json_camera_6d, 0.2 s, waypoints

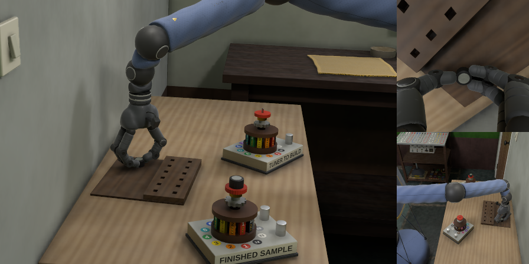R -164 86 1843, -4 94 34, -82 17 -55, 20, tips 0 -22 158, 15 20 161, -15 20 160. Base. Camera 718, 4 -94 -33
{"arm": {"position": [-0.164, 0.086, 1.843], "rotation": [0.575, 0.294, -0.763, -0.817, 0.165, -0.552], "gripper": 0.020, "thumb": [0.000, -0.022, 0.158], "index": [0.015, 0.020, 0.161], "middle": [-0.015, 0.020, 0.160]}, "base": [0.000, 0.000, 0.000]}

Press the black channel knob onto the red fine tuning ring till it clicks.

{"arm": {"position": [-0.163, 0.073, 1.838], "rotation": [0.575, 0.294, -0.763, -0.817, 0.165, -0.552], "gripper": 0.005, "thumb": [0.000, -0.004, 0.147], "index": [0.015, 0.003, 0.152], "middle": [-0.015, 0.003, 0.152]}, "base": [0.000, 0.000, 0.000]}
